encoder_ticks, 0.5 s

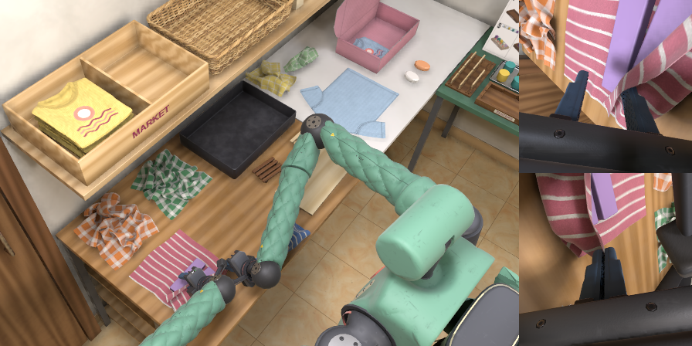R joints 81 14 -110 126 25 -98 25, 575 127 890, 74 4 -67, 67 4 74, 2. L joints 86 59 -119 135 15 -73 12, 635 249 866, 72 5 -69, -69 -5 -72, 40. Torso joints 697. Base. Camera -25 700 2474, 39 -46 -80, -73 -68 4
2975,2202,793,3484,2338,932,2332,2,3024,2717,696,3584,2218,1221,2187,40,697,0,0,2048

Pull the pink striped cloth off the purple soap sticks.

2975,2202,793,3484,2338,932,2332,0,3019,2718,694,3585,2211,1220,2191,24,697,0,0,2048
